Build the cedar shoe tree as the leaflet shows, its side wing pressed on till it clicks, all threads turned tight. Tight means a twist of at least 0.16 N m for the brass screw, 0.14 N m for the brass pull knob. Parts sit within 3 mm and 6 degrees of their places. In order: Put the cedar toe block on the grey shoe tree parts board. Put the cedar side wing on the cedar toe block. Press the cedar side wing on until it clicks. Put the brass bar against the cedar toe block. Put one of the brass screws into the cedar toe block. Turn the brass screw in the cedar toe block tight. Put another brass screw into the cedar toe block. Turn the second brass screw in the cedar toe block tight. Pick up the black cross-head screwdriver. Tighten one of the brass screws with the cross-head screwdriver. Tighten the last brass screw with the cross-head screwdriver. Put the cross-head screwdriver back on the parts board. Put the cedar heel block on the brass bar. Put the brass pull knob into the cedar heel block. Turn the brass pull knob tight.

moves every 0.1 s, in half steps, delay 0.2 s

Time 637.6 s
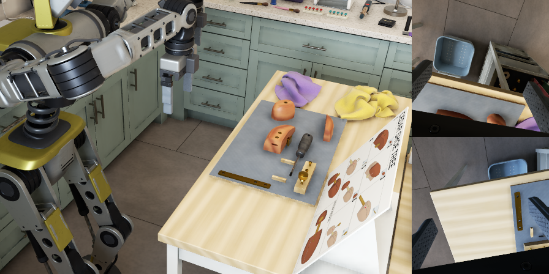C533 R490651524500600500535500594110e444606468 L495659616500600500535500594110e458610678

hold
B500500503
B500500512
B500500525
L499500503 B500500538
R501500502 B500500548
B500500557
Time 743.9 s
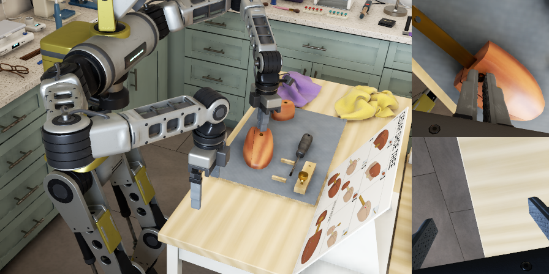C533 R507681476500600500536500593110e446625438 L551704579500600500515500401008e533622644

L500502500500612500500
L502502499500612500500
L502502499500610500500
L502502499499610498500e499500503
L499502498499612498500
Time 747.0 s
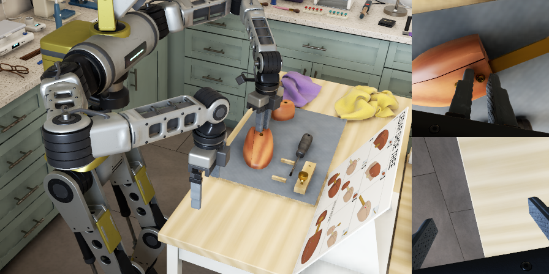C533 R507681476500600500536500593110e446625438 L551704579500600500555500583017e533625645

L500500500498388501500
L500500500500390500500
L500500500500390500500
L500500500500388500500e501496497
L500500500500388500500
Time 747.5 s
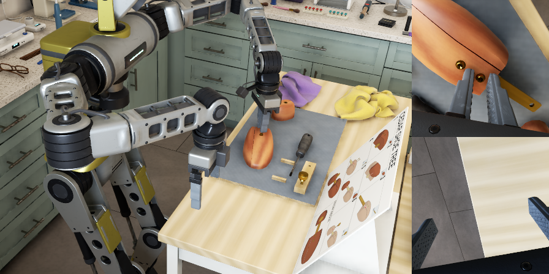C533 R507681476500600500536500593110e446625438 L551704579500600500456500590017e533625645

L500500500500390500500
L500500500500390500500e499492498
L500500500500388500500
L499498498500388500500
L500500500498388501500
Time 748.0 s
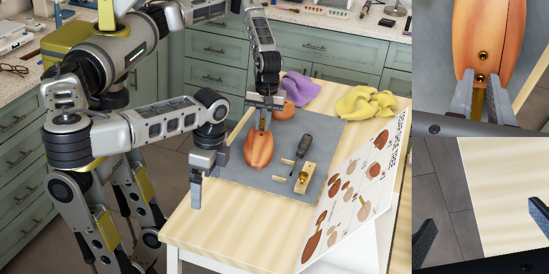C533 R507681476500600500536500593110e446625438 L551704579500600500400500507017e533623645

L500502500498388501500e499492498
L500500500500388500500
L500498500500390500500
L500500500500390500500
L500502500500388500500
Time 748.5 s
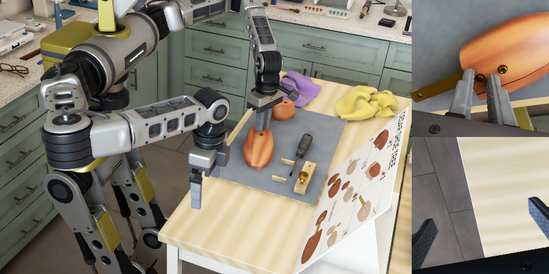C533 R507681476500600500536500593110e446625438 L551703579500600500445500417017e533623645

L500500500500388500500e501494495
L500500500500390500500
L500500500500390500500
L500500500501388502500e501496497
L500500500498392501500
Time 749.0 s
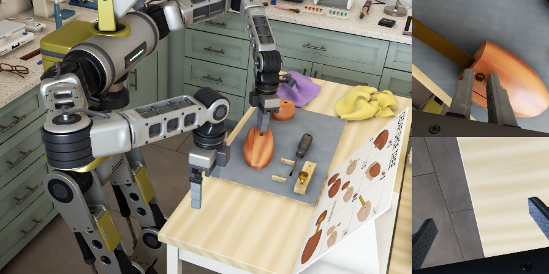C533 R507681476500600500536500593110e446625438 L551704579500600500544500410017e533622644

L500500500500410500500
L500500500500430500500e500492496
L500500500500456500500
L500500500500476500491
L500500500500490500500
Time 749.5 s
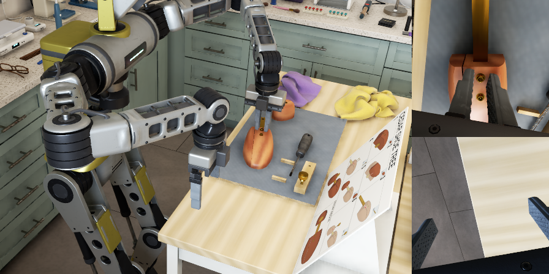C533 R507681476500600500536500593110e446625438 L551704579500600500596500472017e533620643

hold
L500500500500500500500
hold
L500500500500500500497
hold
hold
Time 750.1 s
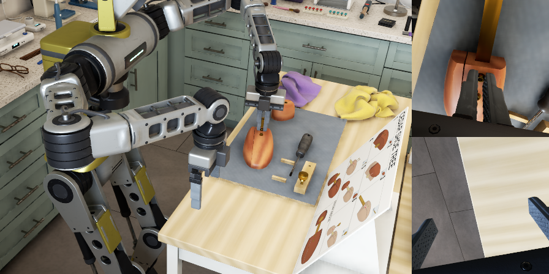C533 R507681476500600500536500593110e446625438 L551704579500600500598500479007e533620643

L500500500500528500500
L500500500500560500500
L500502500500584500500
L500502500500602500500
L500502500500610500500e500500500
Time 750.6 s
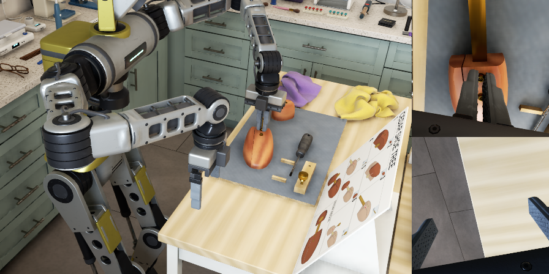C533 R507681476500600500536500593110e446625438 L551704579500600500583500444007e533621644

L500502500500610500500
L500502500500612500500
L500502500500612500500
L500502500499612498500e500502500
L500502500499612498500
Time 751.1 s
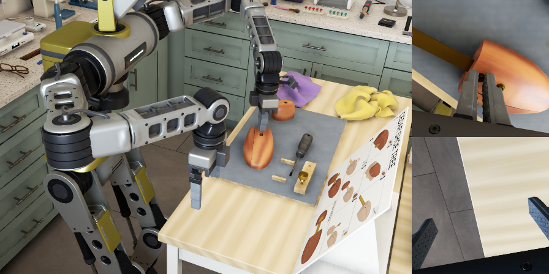C533 R507681476500600500536500593110e446625438 L551704579500600500503500400007e533622644

L500502500500610500500
L500502500500610500500
L499502498500612500500e501498497
L499502498500612500500
L499502498500612500500
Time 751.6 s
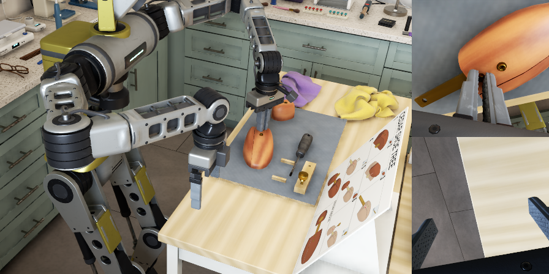C533 R507681476500600500536500593110e446625438 L551704579500600500410500456007e533623645

L499502498500612500500
L499502498500612500500
L499502498500612500500e500500500
L499502498500610500500
L499502498500610500500
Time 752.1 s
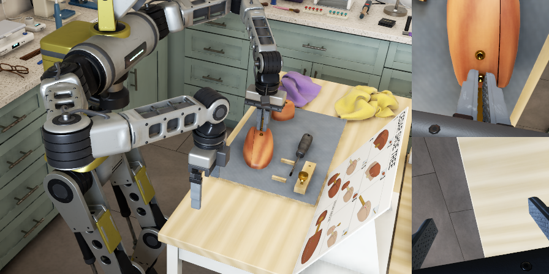C533 R507681476500600500536500593110e446625438 L551704579500600500417500556007e533624645

L499502498498612501500
L499502498500612500500e500500500
L499502498500612500500
L499502498500612500500
L500502500500612500500e500500500
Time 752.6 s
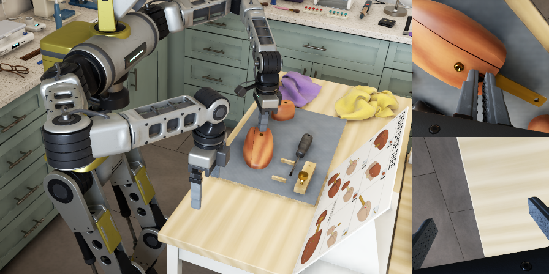C533 R507681476500600500536500593110e446625438 L551704579501600500497500600007e533625645

L500500500500608500500
L500500500500590500500
L500500500500568500500
L500500500500544500500
L500500500500524500500
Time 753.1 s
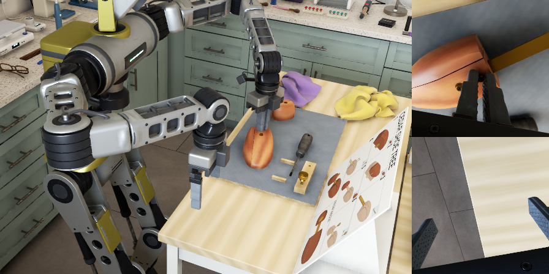C533 R507681476500600500536500593110e446625438 L551704579500600500582500557007e533626646

L500500500500510500500
hold
hold
L500500500500500500515
hold
hold
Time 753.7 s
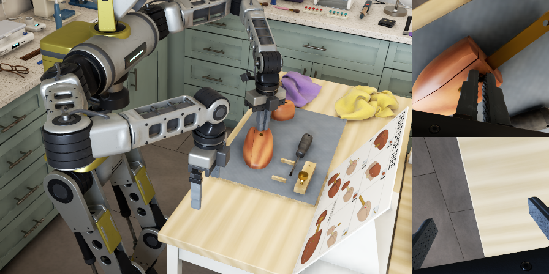C533 R507681476500600500536500593110e446625438 L551704579500600500588500548007e533626646

hold
L500488500
L500470500
L507460500504492502500
L518462503508476507500
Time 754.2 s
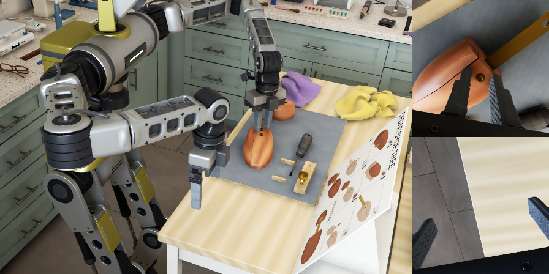C533 R507681476500600500536500593110e446625438 L551702579500600500588500548022e532625646

L526472506516456512537e511480468
L526486506520440519500e516486456
L528496505520432523500e519500452
L530500504518428524500e518512455
L532498503515428526500e515512459
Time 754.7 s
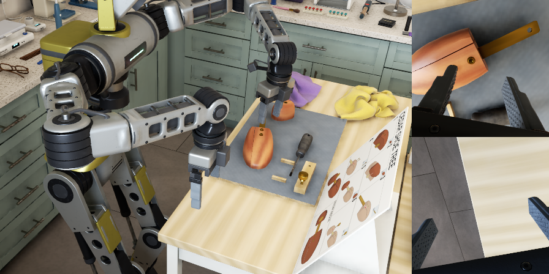C533 R507681476500600500536500593110e446625438 L556695580487599510565501576059e536622638

L531498501510428529500
L531500498506428531500
L534500494502428531500
L537498492496428530500
L537498492494428529500
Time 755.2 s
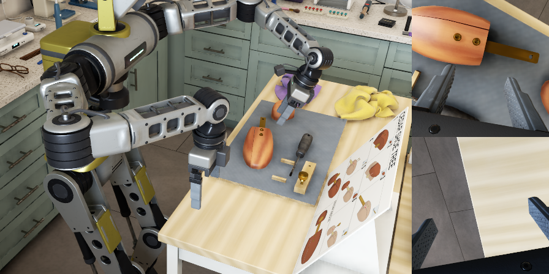C533 R507681476500600500536500593110e446625438 L565694581455590500501500600059e539628628

L539500491489428529500
L541500490486428527500
L543500491482428524500
L543500491478428522500
L541508490478436517500e485522546
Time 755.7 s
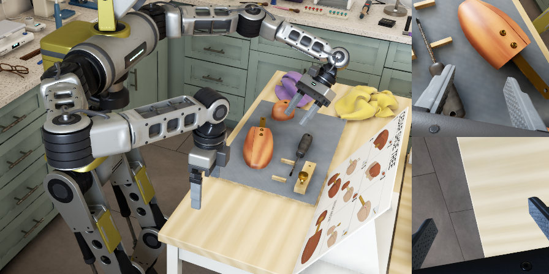C533 R507681476500600500536500593110e446625438 L576694578447573457437500578059e539639629

L535518493481448511500
L526528497487466505500
L515534498494484501500
L506530499
L502514499
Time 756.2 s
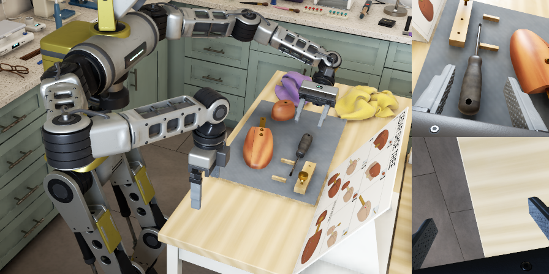C533 R507681476500600500536500593110e446625438 L585698576467558425408500540059e537646636

L500504500500502500500
hold
hold
hold
L492510486500500500495
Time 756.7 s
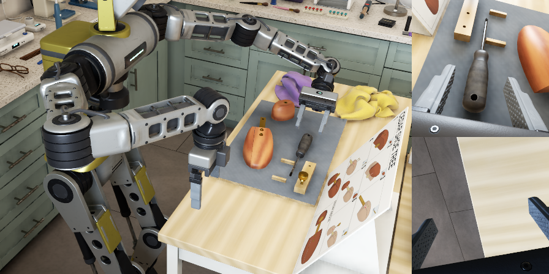C533 R507681476500600500536500593110e446625438 L585701576467557425408500540059e537647635

L485526474
L487542477
L493548488
L498542497
L499530498
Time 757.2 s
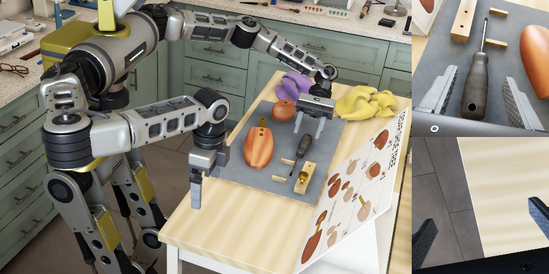C533 R507681476500600500536500593110e446625438 L583708572467557425408500540054e537651633

L500514500
L500504500
hold
L500500500500500500466
hold
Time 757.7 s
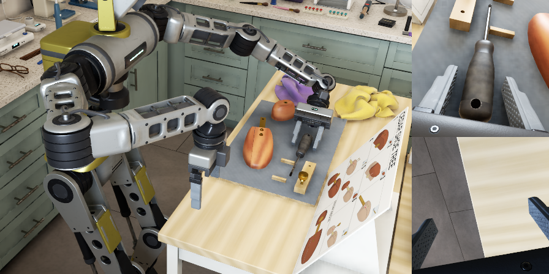C533 R507681476500600500536500593110e446625438 L583713572467557425408500540054e537653631

hold
hold
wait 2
R507504517503512505460 L500482500
R516508539505524513460 L500460500
R526514566511540519460 L501438502
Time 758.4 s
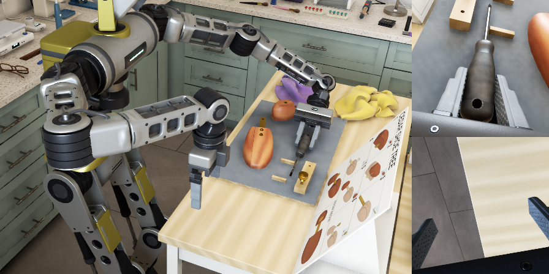C533 R507681476500600500536500593110e446625438 L583713572467557425408500540032e537653631

R534518587517552525460 L501426502500498500500
R539520600522558526460 L496428500508488498500e489440553
R542520605524560525468e542510520 L487436498518476494500e479426568
R543520607526562522500e558520536 L483450498528464493500
R549520608530564520500 L482460501537454492500
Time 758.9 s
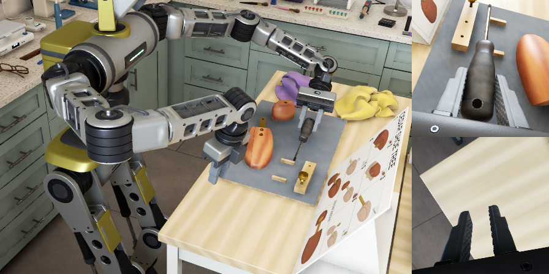C533 R516686498483597519573500568007e468627448 L582696572473562426406500534032e534638645

R554520610534564515500 L479466500542448497500
R556518609536566509500 L475464501541448499500
R556518609537566504500 L471462503541448504500e487430494
R558518608537566500500 L471462505542448508500e497446479
R561518606536566495500 L472464507540446514500e505460469
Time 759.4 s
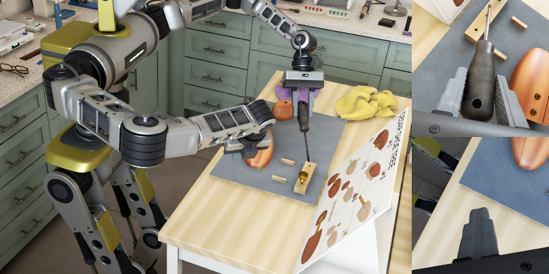C533 R530691527491583555599501514000e478637455 L576685572505586449401500490032e527617652

R561516597534564492500 L472464507539446515500e511474463
R543508570527546491500 L477474504528460512500e510484469
R522504538517526493500 L487484501515478510500
R515502519508516493500 L491490501508486507500
R512502516506514494500 L491490501507488505500
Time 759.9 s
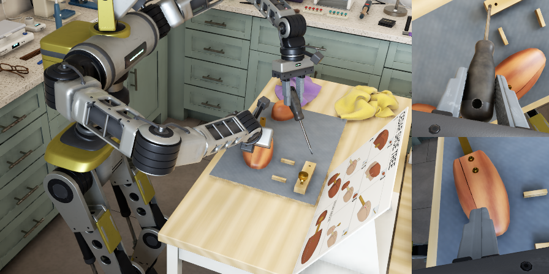C533 R544695551527564572593501464000e482642460 L569677574510598483414500449032e529610644

R512504516507514496500 L491490501508488507500
R513504518507514496500e518468520 L491490501508488507500
R508502530507512496500e529434539 L491492501507488505500
R506504534508512498500e543386579 L492492502507488505500
R511506515507512496500e540380597 L488484503510482510500
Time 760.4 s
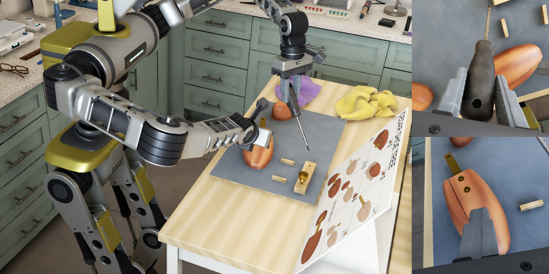C533 R547696556539557572588500452000e487634465 L567674574506599492420500440032e529607640

R519512501504512495500e526430577 L476472502518466520500
R515516505503508498500e517482546 L462462499526454529500
R507512505e509502520 L457460497526448533500
Re502502503 L458458499523448535500
L460458498519448540500
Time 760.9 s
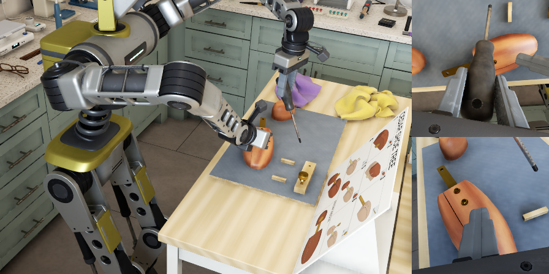C533 R550698561547553571583501445000e494618481 L562668574492600506438499422032e530603633

L459462494516450539500
L464474493511456535500
L471490494506466527500
L485514497502482515500
L496528500
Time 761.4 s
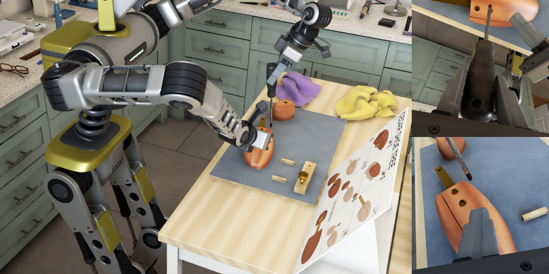C533 R550699561547553571583501444000e494618482 L550658573452587508484500401032e532603625

L500518500
hold
L500500500
hold
R499502505 L500502500
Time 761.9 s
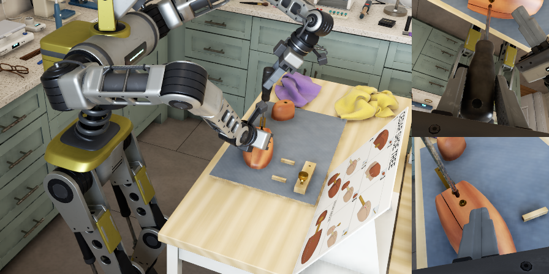C533 R550699561547553571583501444000e494618482 L549662573448585506489500401032e533605625

R496504516e506502515 L501508502
R492506526e508500521 L501510502
R492510530e509502523 L501506502
R493512525e507506517
R496512514e505514504
R498514504e503516498
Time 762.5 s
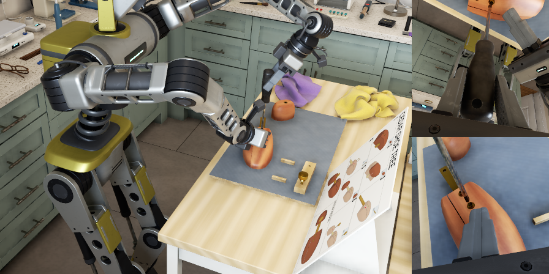C533 R548701566547553571583501444000e496619487 L549663573448585506488500401032e533605626

R500512500e501520490
R499512498e500514493
Re502510499
Re502504503
Re502504503
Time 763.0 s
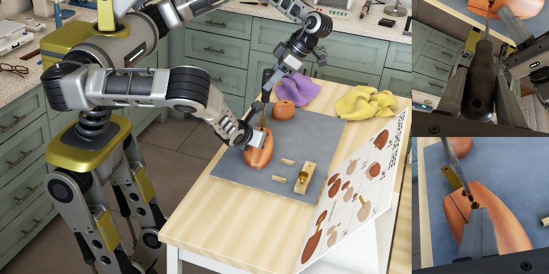C533 R548702567548552571583500444000e496622485 L549663573448585506488500401032e533605626

R497512502497500502500e502504503
hold
hold
hold
L502502499500494500500
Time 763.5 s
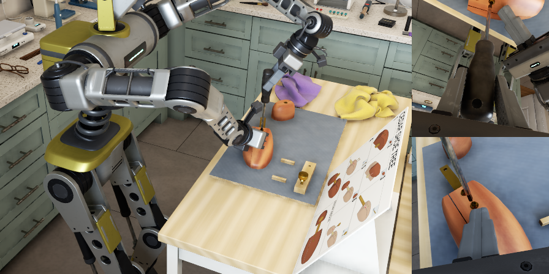C533 R548702567548552571583500444000e496622485 L549663573448585506489500401032e533605626

L502502499500490500500
R498512501 L502502499500488500500
L502504499500490500500
L502508499
L502512499
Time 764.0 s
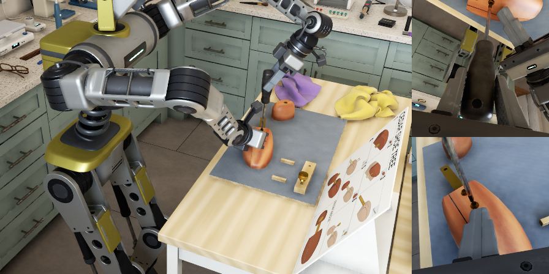C533 R548702567548552571583500444000e496623485 L549664573448585502496500400032e533605627

L503512501
L501512502
L501514502500508500500
L501514502500518500500
L501514502500528500500
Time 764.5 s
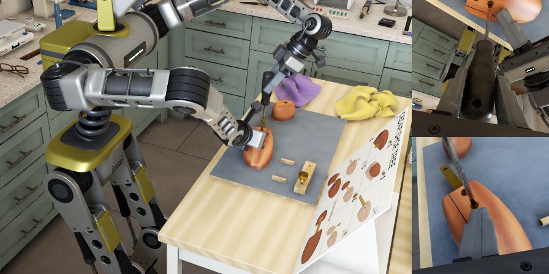C533 R548702567548552571583500444000e496623485 L549665572448585502496500400032e534606627

L501512502500534500500
L503512501500538500500e504500470
L504512502500538500500e502498471
L502512503500538500500
L502512503500538500500
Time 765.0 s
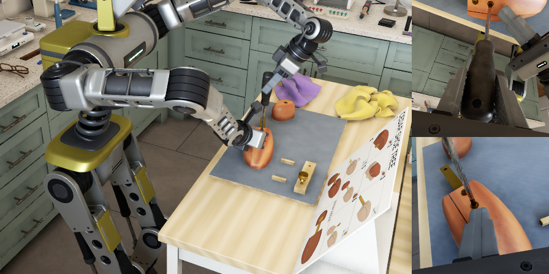C533 R548702567548552571583500444000e496623485 L549665573450585517468500405032e534606620

L502512503500538500500
L502512503500538500500
L502512503500540500500
L504512502500540500500
L503512501500534500500
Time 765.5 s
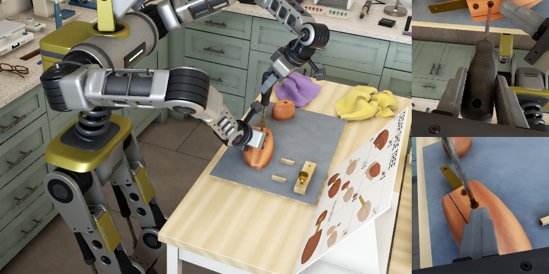C533 R548702567548552571583500444000e496623485 L549665573459585533438500421032e534606615

L504512502500526500500
L502512503500520500500
L502512503500514500500
hold
hold
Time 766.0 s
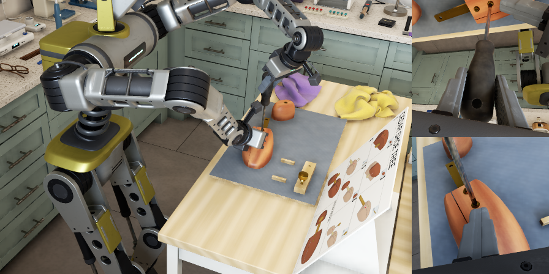C533 R548702567548552571583500444000e496623485 L549665573467585541423501436032e534605613

hold
L501506502500498500500
L501500502500492500500
L501490502
L503478501
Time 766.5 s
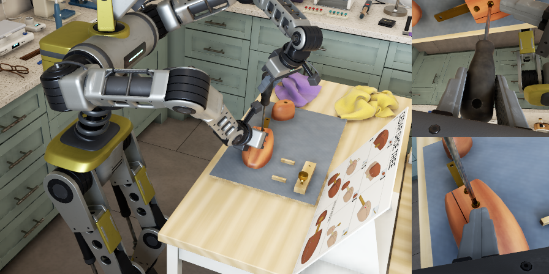C533 R548702567548552571583500444000e496623485 L549665573466585540425501434032e534605614

L503482501
L503494501500496500500
L502500503501488502500
L502500508499476503500
L504500514498460501500e499498526
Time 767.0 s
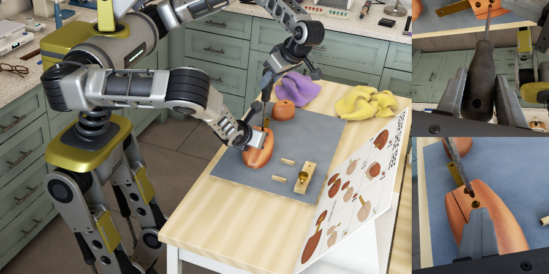C533 R548702567548552571583500444000e496623485 L549662573464585538428501431032e534604614

L506500518500446500500e496496537
L507498517500438500500e496500544
L506498515500436500500e493502548
L505498513500440500500e490500547
L504500511500448500500
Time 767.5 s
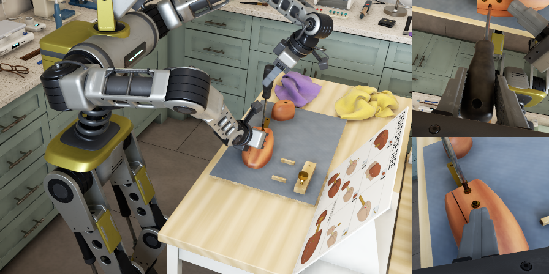C533 R548702567548552571583500444000e496623485 L550662577450585516470500405032e533604624

L505506509500466500500
L504512507500484500500
L504510502500494500500
L503504501
hold
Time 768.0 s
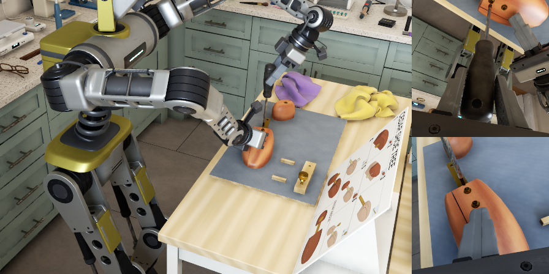C533 R548702567548552571583500444000e496623485 L551663579448585501498500400032e532605631

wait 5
L503508501
L503512501501498502500
L503514501
L503512501500500500500
L503514501
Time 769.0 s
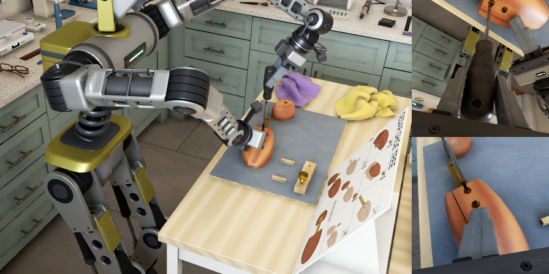C533 R548702567548552571583500444000e496623485 L551665579447585501499500400032e532606631

L503516501502502499500
L503516501502508499500
L502516503500516500500
L502516503500524500500
L502514503500530500500
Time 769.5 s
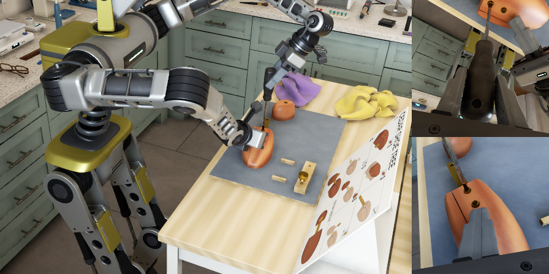C533 R548702567548552571583500444000e496623485 L551665579447585504492500400032e533606630

L502514503502532499500
L502514503500532500500
L502514503500534500500
L504514502502534499500
L504514502502534499500
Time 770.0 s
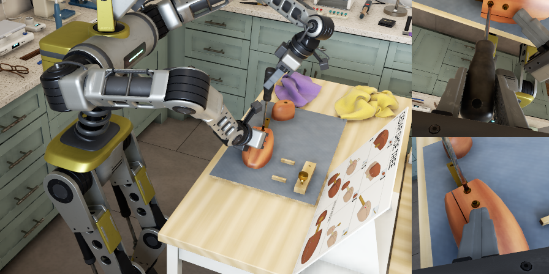C533 R548702567548552571583500444000e496623485 L551665579450585519464500407032e534607625

L502514503500534500500
L502514503499534498500e499494487
L502514503500534500500
L504514502500530500500
L504514502500524500500
